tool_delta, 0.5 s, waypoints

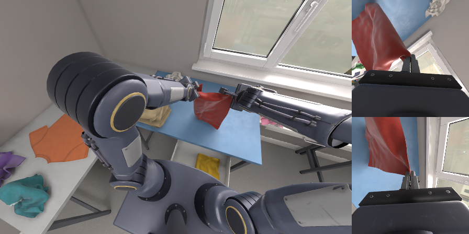R 302 444 427, 21 67 71, 24 -74 62, 2. L 99 445 493, 37 57 73, -50 -54 68, 2. Base. Camera 1555, 0 83 56, 100 0 0

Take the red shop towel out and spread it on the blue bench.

R499501498500499499498 L500502499498501470498 B500500500
